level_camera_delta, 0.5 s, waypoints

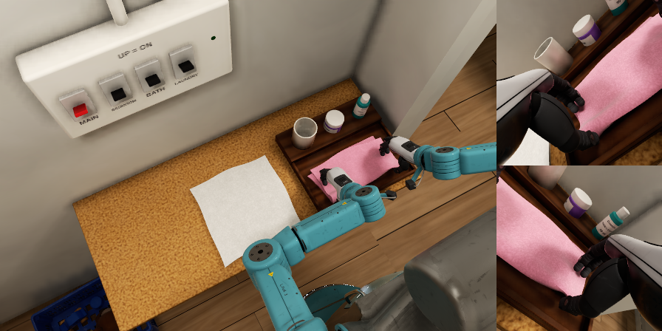R 421 1171 520, -2 100 3, -46 -3 89, 47, tips 15 16 124, 21 78 125, 4 77 125. L 247 1171 430, -2 100 3, 46 3 -89, 46, tips 15 -15 124, 21 -77 125, 5 -75 125. Base. Camera 1214, 0 92 40, 100 0 0

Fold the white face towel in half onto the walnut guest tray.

R453445501500501499499t500500500i500499500m500500500 L453444501500500500501t500500501i500500501m500498500
